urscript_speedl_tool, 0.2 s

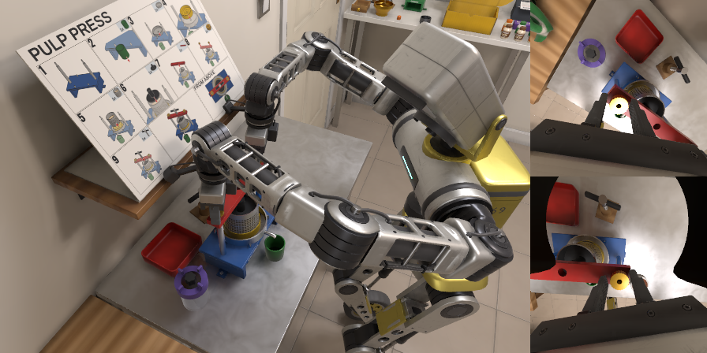R -25 652 718, -6 100 4, 16 -3 99, 39. L -113 653 543, -6 100 3, 3 -3 100, 39. Base. Camera 894, -1 71 71, 100 1 0

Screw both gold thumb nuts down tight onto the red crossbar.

speedl(in_tool([0.000, 0.000, 0.000, -0.01, 0.00, -2.07]), a=5) # right
rq_move(165) # right
speedl(in_tool([0.000, 0.000, 0.000, -0.03, 0.00, -2.07]), a=5) # left
rq_move(166) # left
set_base([0.000, 0.000, 0.00])
